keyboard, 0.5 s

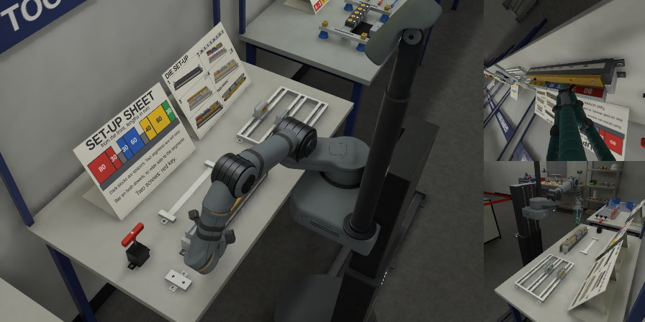R -70 1322 951, 10 63 77, -27 76 -59, 16. Base. Camera 2295, 0 73 68, 100 0 0

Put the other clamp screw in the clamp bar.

> d7 r5 w44 i25 q12 l9 x3
